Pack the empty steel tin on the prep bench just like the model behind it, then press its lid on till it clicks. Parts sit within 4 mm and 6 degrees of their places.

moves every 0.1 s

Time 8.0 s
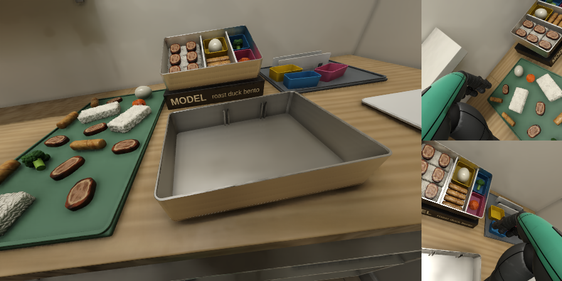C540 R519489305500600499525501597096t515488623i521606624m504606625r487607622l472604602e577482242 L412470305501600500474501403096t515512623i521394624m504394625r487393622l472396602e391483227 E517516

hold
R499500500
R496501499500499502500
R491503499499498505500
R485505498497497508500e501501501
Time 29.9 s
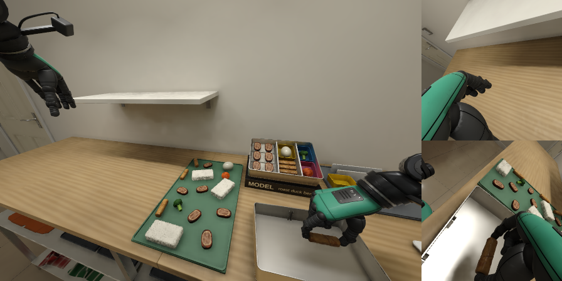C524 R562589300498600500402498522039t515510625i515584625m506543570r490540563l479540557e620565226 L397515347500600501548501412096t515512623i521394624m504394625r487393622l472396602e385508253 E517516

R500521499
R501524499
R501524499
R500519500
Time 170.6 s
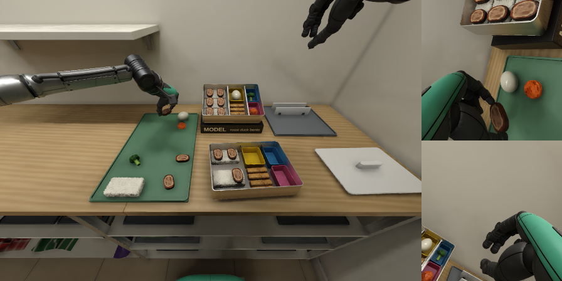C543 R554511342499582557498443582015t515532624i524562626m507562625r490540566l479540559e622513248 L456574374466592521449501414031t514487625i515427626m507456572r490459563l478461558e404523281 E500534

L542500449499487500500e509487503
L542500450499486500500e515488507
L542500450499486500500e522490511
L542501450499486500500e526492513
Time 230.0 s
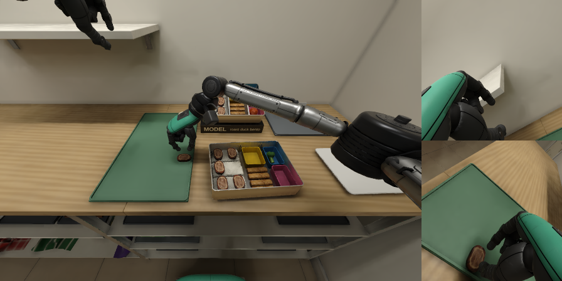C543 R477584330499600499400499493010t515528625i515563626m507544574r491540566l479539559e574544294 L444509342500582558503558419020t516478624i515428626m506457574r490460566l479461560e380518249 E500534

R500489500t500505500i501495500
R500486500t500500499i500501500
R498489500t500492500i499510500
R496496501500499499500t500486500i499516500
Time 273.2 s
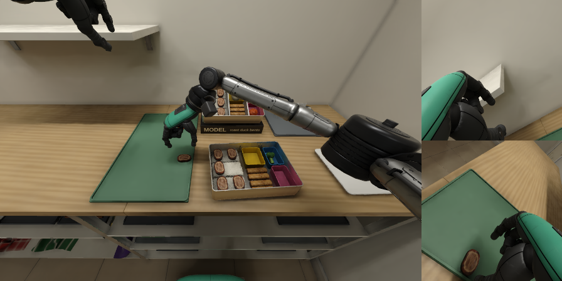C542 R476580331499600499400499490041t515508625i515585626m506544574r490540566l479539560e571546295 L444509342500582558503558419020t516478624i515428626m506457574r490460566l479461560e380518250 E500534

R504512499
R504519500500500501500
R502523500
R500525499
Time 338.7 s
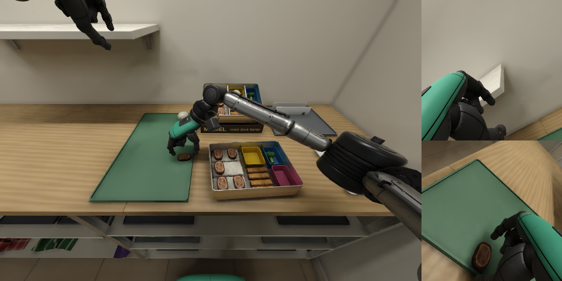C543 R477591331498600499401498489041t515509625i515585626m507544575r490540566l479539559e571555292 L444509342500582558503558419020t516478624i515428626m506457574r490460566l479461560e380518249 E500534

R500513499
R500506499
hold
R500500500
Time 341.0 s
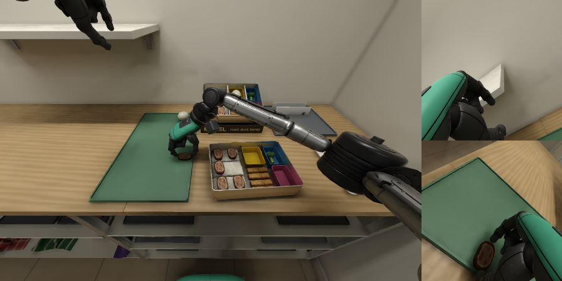C543 R477590331498600499401498489031t515515624i515578625m507544571r490540564l479539558e571554293 L444509342500582558503558419020t516478624i515428626m506457574r490460566l479461560e380518249 E500534

R500476499t500502500i500497500
R500487500t500503500i500497500m500500503r500500503l500500502
Rt500505500i500495500
R500500500i500495500r500500502
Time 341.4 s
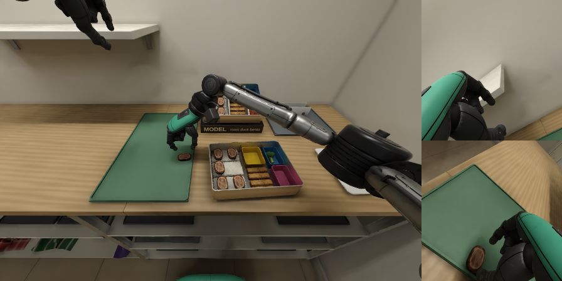C543 R477584331499600499401499489026t515518625i515574625m507544573r490540566l478539559e571551294 L444509342500582558503558419020t516478624i515428626m506457574r490460566l479461560e380518250 E500534

Rt500505500i500495500
Rt500504500i500495500
Rt500504500i500495500
Rt500505500i500495500
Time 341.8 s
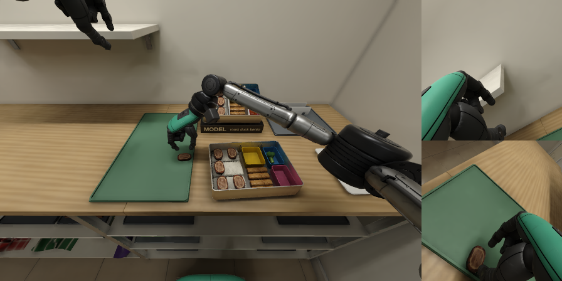C543 R477584331499600499401499489018t515523625i515568626m507544574r490540566l478539559e571551294 L444509342500582558503558419020t516478624i515428626m506457574r490460566l479461560e380518250 E500534

Rt500505500i500495500
R500497500t500505500i500494500
R500493500t500505500i501494500
R500488500t500505500i501494500
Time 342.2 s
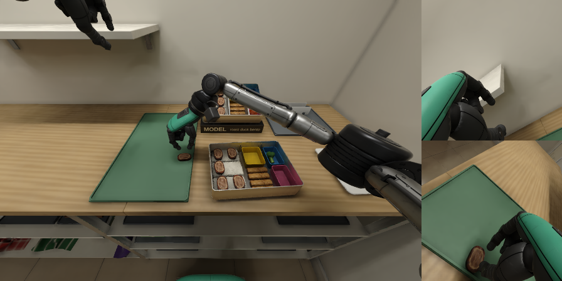C543 R477583331499600499401499489009t515529625i515561626m507544574r490540566l478539559e571551294 L444509342500582558503558419020t516478624i515428626m506457574r490460566l479461560e380518249 E500534

R500486500t500500499i500501500
R498490500500499499500t500493500i499511500
R497496500t500486500i499517500
R497499500500499500500t500483500i500519500
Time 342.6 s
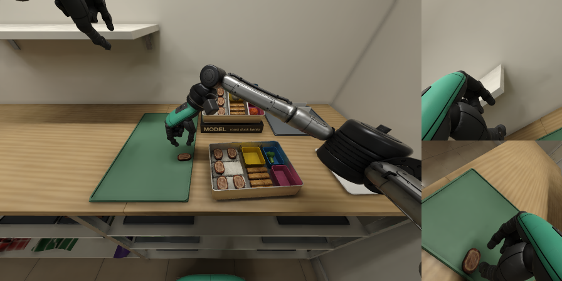C543 R476579331500600499401500489017t515525624i515569626m507544574r490540566l478539559e569549294 L444509342500582558503558419020t516478624i515428626m506457574r490460566l479461560e380518250 E500534

Rt500484500i500517500
hold
R500500500
hold
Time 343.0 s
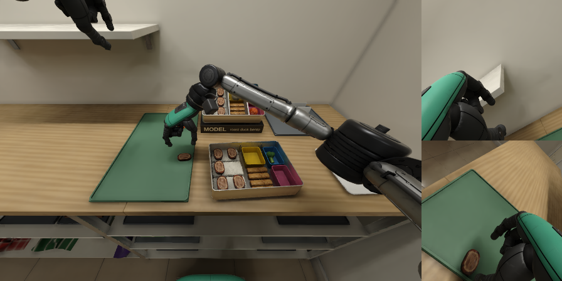C543 R476579331499600499401499488041t515509624i515585626m507544574r490540566l478539559e569549294 L444509342500582558503558419020t516478624i515428626m506457574r490460566l479461560e380518250 E500534

Rt500499500
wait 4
R502506500500500501500
R504512499
R504519499500500501500
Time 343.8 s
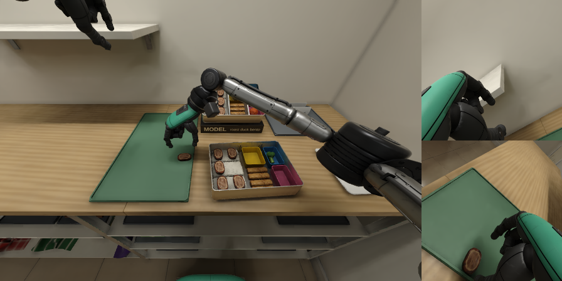C543 R477582331499600499401498488042t515508624i515586626m507544574r490540566l478539559e570550294 L444509342500582558503558419020t516478624i515428626m506457574r490460566l479461560e380518250 E500534

R502522499
R500525500
R500524500
R500519500
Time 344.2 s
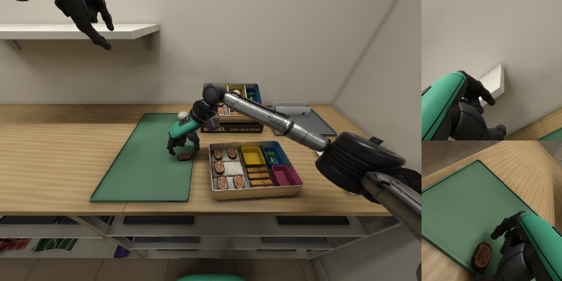C543 R477591331498600499401498488042t515508624i515586626m507544574r490540566l478539559e571555293 L444509342500582558503558419020t516478624i515428626m506457574r490460566l479461560e380518250 E500534

R500513500
hold
R500502499
hold
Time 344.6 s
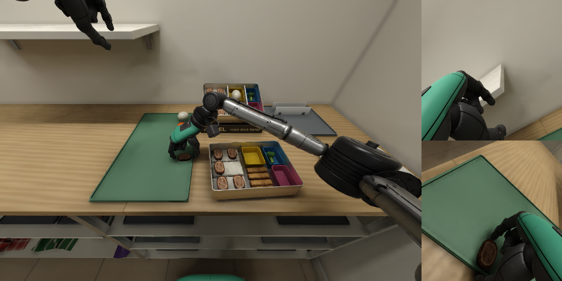C543 R477595331498600499401498488042t515508624i515586626m507544574r490540566l478539559e571557292 L444509342500582558503558419020t516478624i515428626m506457574r490460566l479461560e380518250 E500534

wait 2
Rt500502500i500499500
Rt500505500i500496500
hold
Rt500504500
Rt500503500i500496500
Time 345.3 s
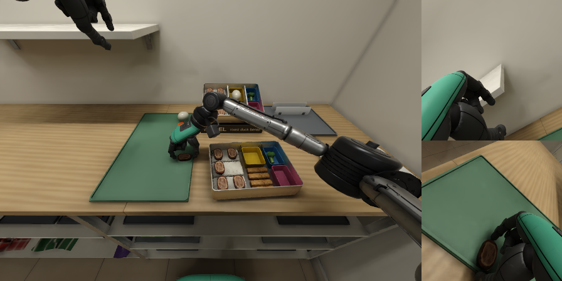C543 R477595331498600499401498488036t515513624i515584626m507544574r490540566l478539559e571557292 L444509342500582558503558419020t516478624i515428626m506457574r490460566l479461560e380518250 E500534

Rt500503500
Rt500503500
Rt500498500i501496500
Ri501496500
Ri501496500
Ri500495500
hold
R501500500i500495500
Ri500495500
Ri500495500
Rt500502500i500497500m500500499r500500499
Rr500500498l501500499
Rt500503500m500500498l501500498
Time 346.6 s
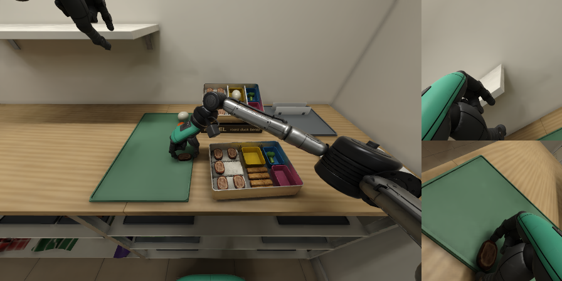C543 R477594331498600499401498488034t515513624i514580626m507544573r490540565l479539559e571557292 L444509342500582558503558419020t516478624i515428626m506457574r490460566l479461560e380518250 E500534

hold
hold
Ri501496500m500500499r500501499
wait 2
R500494500
R500488500e501491502
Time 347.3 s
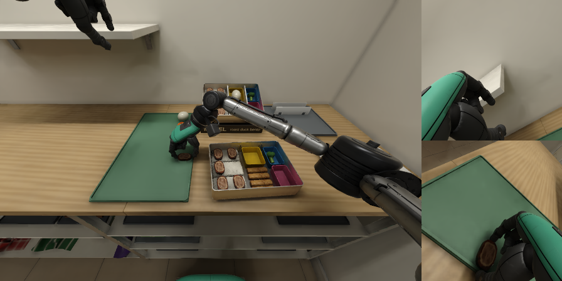C543 R477593331498600499401498488032t515514625i515579626m507544572r490541563l479539558e571557292 L444509342500582558503558419020t516478624i515428626m506457574r490460566l479461560e380518250 E500534

R500479500t500501500i500497499
R500473499500500499500t500502500i500497499
R499476499t500503500i500497500
R499487500t500502500i500498500
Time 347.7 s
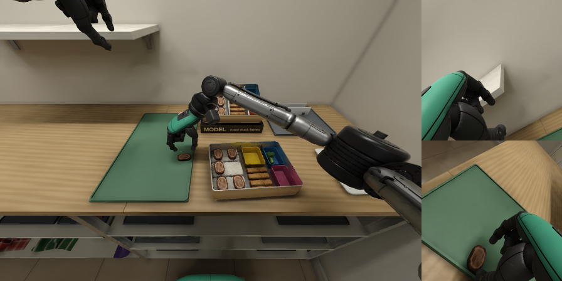C543 R477584331499600499401499488028t515516625i515575625m507544572r490541563l479539558e570552294 L444509342500582558503558419020t516478624i515428626m506457574r490460566l479461560e380518250 E500534

Rt500503500i500498500m499500503r500499503l500500502
Rt500505500i500495500
hold
Rt500505500i500496500
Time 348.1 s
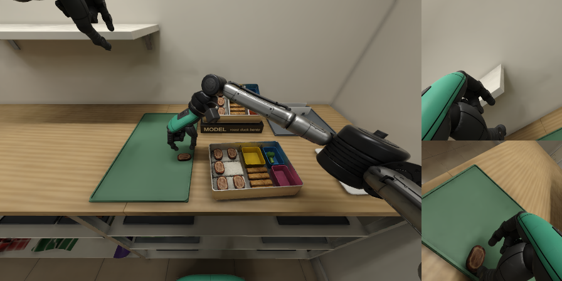C543 R477584331499600499401499488021t515521625i515571625m506544574r490540566l479539559e570551294 L444509342500582558503558419020t516478624i515428626m506457574r490460566l479461560e380518249 E500534

Rt500505500i500495500
Ri500495500
Rt500505500i500495500
R500497500t500505500i500495500
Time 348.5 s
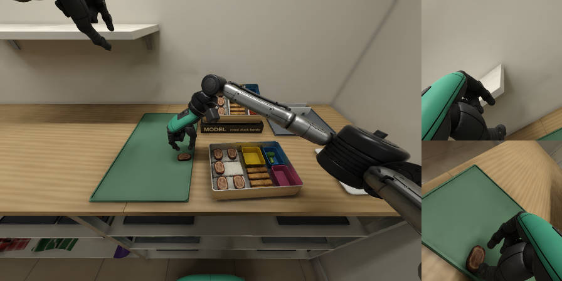C543 R477584331499600499401499488013t515526625i516565626m506544574r490540566l479539559e570551294 L444509342500582558503558419020t516478624i515428626m506457574r490460566l479461560e380518250 E500534

R500494500t500505500i500495500
R500490499t500505500i500495500
R500487499t500502500
R499488500t499494500i499508500
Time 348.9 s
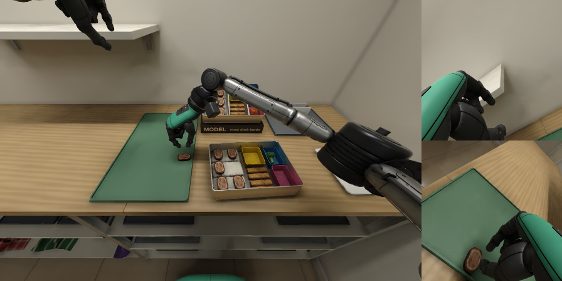C543 R477580331499600499401499488006t516531625i516560626m506544574r490540566l479539559e570550294 L444509342500582558503558419020t516478624i515428626m506457574r490460566l479461560e380518250 E500534

R497494501t499487500i499515500
R496499501t499483500i499520500
Rt500483500i500518500
hold
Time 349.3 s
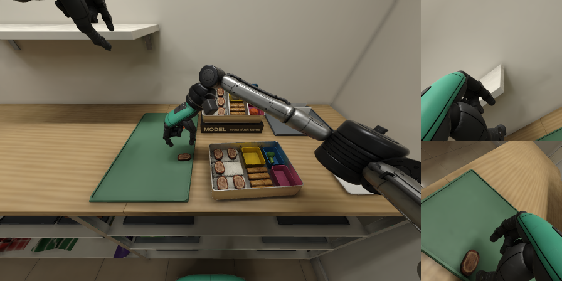C543 R476579331499600499401499488036t515512625i515582626m506544575r490540566l479539559e569549294 L444509342500582558503558419020t516478624i515428626m506457574r490460566l479461560e380518249 E500534

hold
hold
hold
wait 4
R503506499
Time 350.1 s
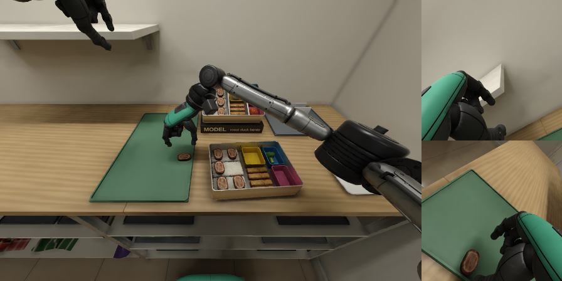C543 R476579331499600499401499488041t515508625i515585626m506544575r490540566l479539559e569549294 L444509342500582558503558419020t516478624i515428626m506457574r490460566l479461560e380518250 E500534

R505512498
R504519499500500501500
R501522499
R500525500
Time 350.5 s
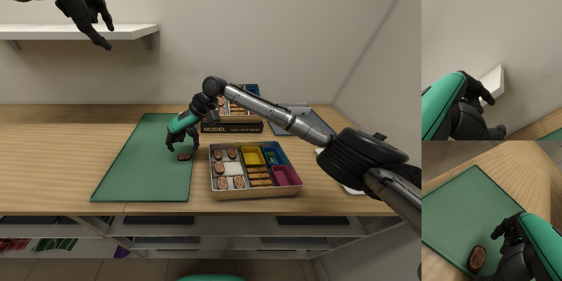C543 R477586331498600499401498488041t515508625i515585626m506544575r490540566l479539559e570553293 L444509342500582558503558419020t516478624i515428626m506457574r490460566l479461560e380518250 E500534

R500524500
R501519500
R500513500
R500507500
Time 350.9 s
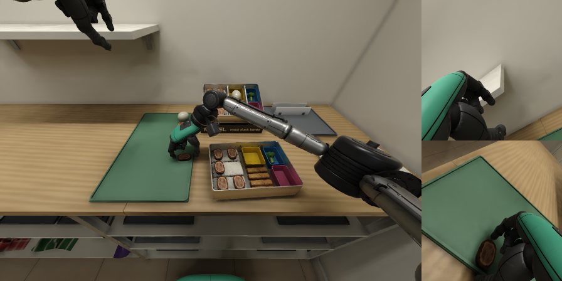C543 R477594331498600499401498488041t515508625i515585626m506544575r490540566l479539559e571557292 L444509342500582558503558419020t516478624i515428626m506457574r490460566l479461560e380518250 E500534

R500502499
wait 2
Rt500502500i500498500
Rt500504500i500496500
hold
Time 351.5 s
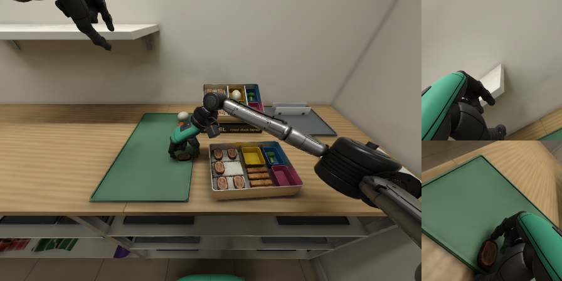C543 R477595331498600499401498488040t515510625i515585626m506544575r490540566l479539560e571557292 L444509342500582558503558419020t516478624i515428626m506457574r490460566l479461560e380518250 E500534

Rt500503500i500496500
Rt500503500i500496500
Rt500503500i500496500
Rt500503500i500495500
Rt500499500
Ri500495500
hold
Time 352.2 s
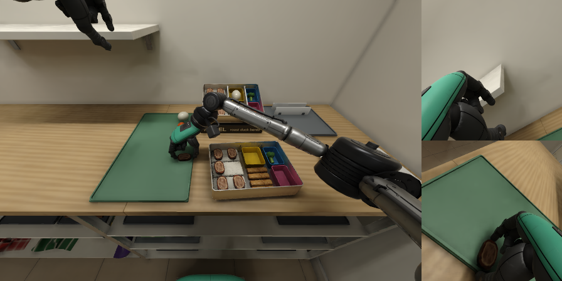C543 R477595331498600499401498488035t515513625i514581626m506544574r490540566l479539560e571557292 L444509342500582558503558419020t516478624i515428626m506457574r490460566l479461560e380518250 E500534

Ri500495500
hold
Ri500495500
Ri501494500
hold
Rt500502500i501497500m500500499r500500499
Rm500500498r500501498l500500499
Rl500500498
Rm501500498
Rr500500499
hold
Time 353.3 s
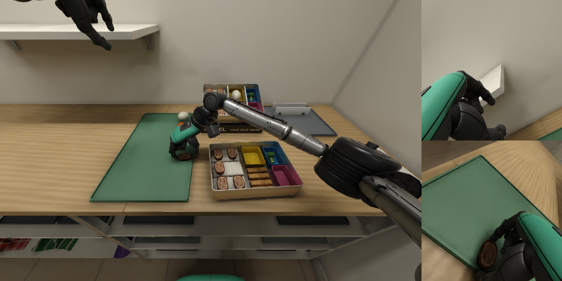C543 R477595331498600499401497488033t515513625i515580626m507544572r490541564l479539558e571557292 L444509342500582558503558419020t516478624i515428626m506457574r490460566l479461560e380518250 E500534

hold
R500495500500500499500r500500499
R500488500e500490503
R500479500500500499500
R500473500t500502499i500497499
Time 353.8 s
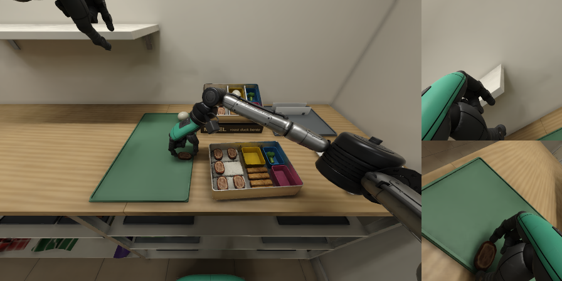C543 R477590331499600499401499488032t515514625i515578626m507544572r490540563l479539558e571554293 L444509342500582558503558419020t516478624i515428626m506457574r490460566l479461560e380518249 E500534

R499476499i500497499
R500487500t500503500
R500497500t500503500i500498500m499500503r500500503l500500502
Rt500504500i500496500
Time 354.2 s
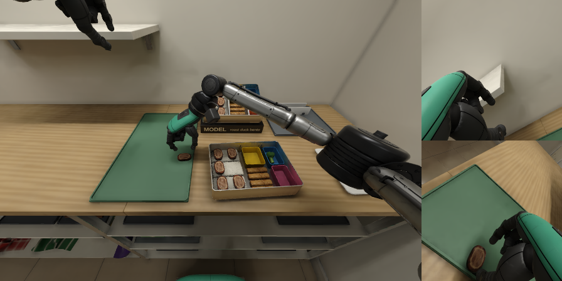C543 R477584331499600499401499488027t515517624i515575625m507544572r490540564l478539558e570552294 L444509342500582558503558419020t516478624i515428626m506457574r490460566l479461560e380518250 E500534

Rt500505500
Ri500496500
Rt500504500
Rt500504500i500497500
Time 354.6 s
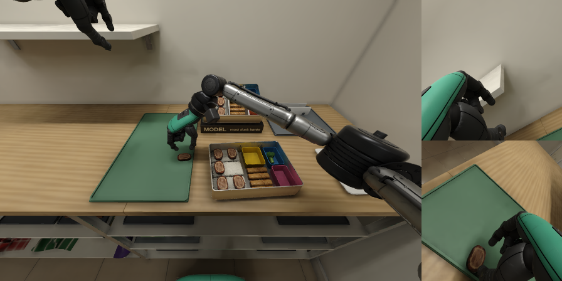C543 R477584331499600499401499488020t515522624i515571625m506544574r490540566l478539559e570552294 L444509342500582558503558419020t516478624i515428626m506457574r490460566l479461560e380518250 E500534

Rt500504500i500497500
Rt500504500i500497500
R500497500t500504500i500497500
R500493500t500504500i500497500
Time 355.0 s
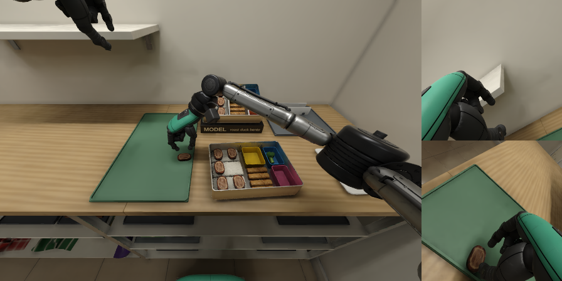C543 R477584331499600499401499488014t515526624i516568625m506544574r490540566l478539559e570552294 L444509342500582558503558419020t516478624i515428626m506457574r490460566l479461560e380518250 E500534

R500489500t499504500i499497500
R500486499t499498500i499502500
R499489500t500490500i500508500
R497495500t500484500i500514500
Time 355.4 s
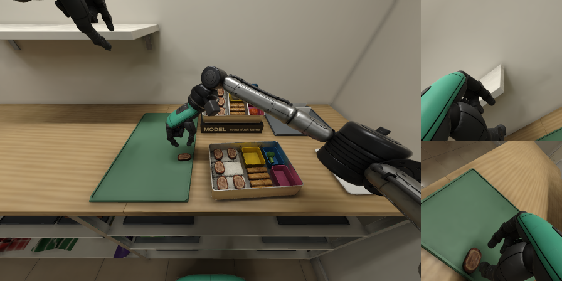C543 R477579331499600499401499488015t515526624i515569625m506544574r490540566l478539559e570550294 L444509342500582558503558419020t516478624i515428626m506457574r490460566l479461560e380518250 E500534

R497499501t501482500i500517500
R498500500t500488500
hold
hold
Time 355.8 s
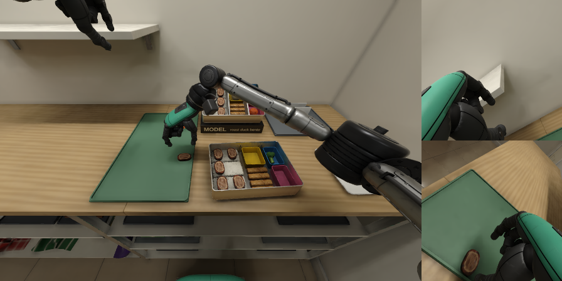C543 R476579331499600499401499488040t515509624i515585625m506544574r490540566l478539559e569549294 L444509342500582558503558419020t516478624i515428626m506457574r490460566l479461560e380518249 E500534

R502506500500501500500
R504512500500501501500
R504519499
R502522499
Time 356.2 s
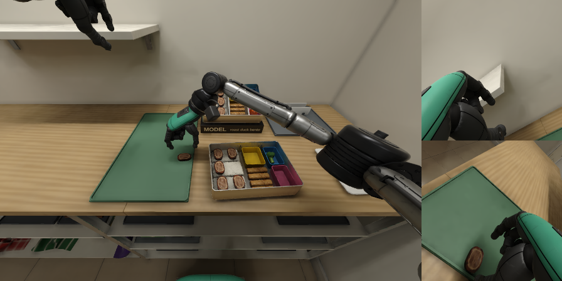C543 R477584331498600499401498489041t515508624i515585625m506544574r490540566l478539559e570552293 L444509342500582558503558419020t516478624i515428626m506457574r490460566l479461560e380518250 E500534

R501525500
R500523500
R500519500
R500513500
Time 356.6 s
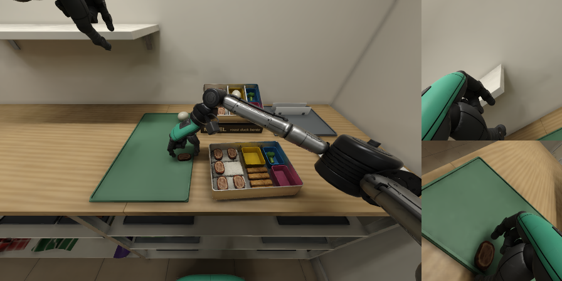C543 R477593331498600499401498489041t515508624i515585625m506544574r490540566l478539559e571557292 L444509342500582558503558419020t516478624i515428626m506457574r490460566l479461560e380518250 E500534

hold
hold
R500500500
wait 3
R500501500t500504500i499496500
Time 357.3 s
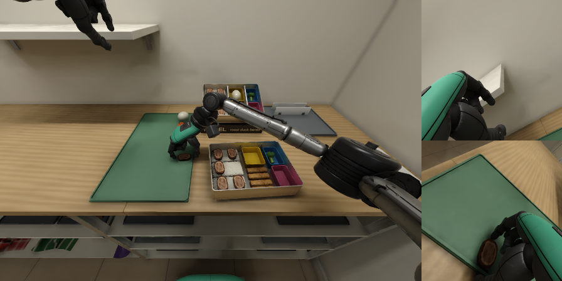C543 R477595331498600499401498489041t515509624i515585625m506544574r490540566l478539559e571557292 L444509342500582558503558419020t516478624i515428626m506457574r490460566l479461560e380518250 E500534

Rt500507500i500494500
Rt500506500
Rt500504500
Rt500498500i500495500
Ri500495500
Ri500495500
Ri500495500
R501501500i500495500
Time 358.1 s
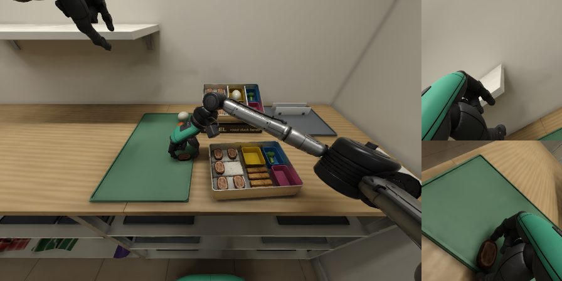C543 R477595331498600499401497489036t515511624i515581625m506544574r490540566l478539559e571558292 L444509342500582558503558419020t516478624i515428626m506457574r490460566l479461560e380518250 E500534

Ri500495500
Ri500495500
hold
Ri500495500
hold
Ri501495500
Ri501495500
Rt500501500i501498500
Rt500502500i500497500m500500499r500500499l501500499
Rm500500498r500500498
Rt500502500i500497500m500500497l500500498
Rr500500498
Rl500500499
hold
Ri501496500
hold
R501500500
